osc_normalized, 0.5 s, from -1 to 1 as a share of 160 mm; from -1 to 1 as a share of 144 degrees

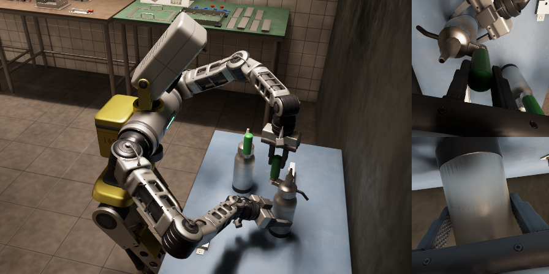R 527 -51 79, 76 49 -43, -54 84 0, 78. L 481 -32 285, 0 0 -100, -97 24 0, 29. Base. Camera 477 -1030 1050, -19 80 -57, 97 25 3

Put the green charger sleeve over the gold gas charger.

[0.000, 0.000, 0.000, 0.000, 0.000, 0.000, -0.23, 0.001, 0.000, -0.020, 0.000, 0.000, 0.178, 0.98, 0.000, 0.000, 0.000]
